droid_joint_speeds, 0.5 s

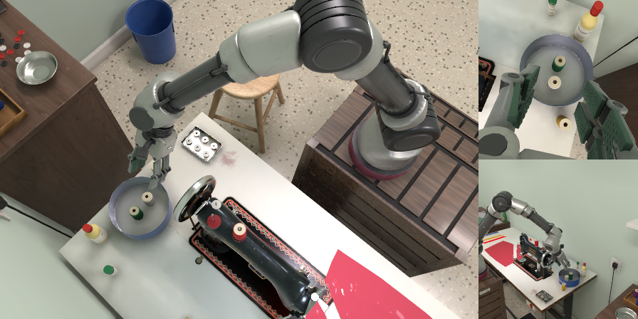R joints 44 31 98 39 35 -75, 741 -488 180, 51 2 -86, 4 -100 0, 56. Camera 854 -85 1138, -28 -24 -93, -66 75 0

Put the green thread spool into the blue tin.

done
